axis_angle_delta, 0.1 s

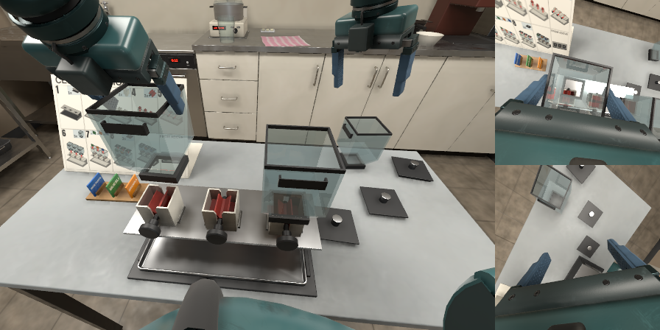R 481 -323 325, -5 -26 -96, -86 -48 17, 108. L 436 88 341, 48 -15 -87, -29 -96 0, 100. Base. Camera 112 -15 484, 73 -13 -67, -18 -98 0

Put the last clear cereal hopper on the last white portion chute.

right position: 3.4 -4.5 -3.6; rotation: -0.40 -0.26 -0.88 13.0
left position: -2.7 -6.0 -0.6; rotation: -0.50 0.09 0.86 1.2; gripper: 9.5
